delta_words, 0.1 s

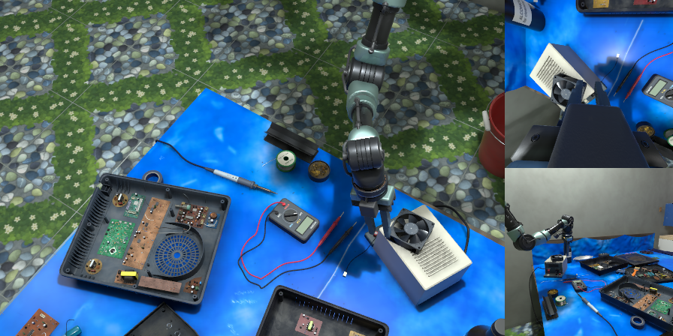R 233 1104 541, 24 95 -18, -89 29 36, 22. Camera 1916, -3 84 54, 100 4 0

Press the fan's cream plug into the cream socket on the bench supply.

R left 20 down 21 near 12 tipaway 7 cw 23 tipleft 1
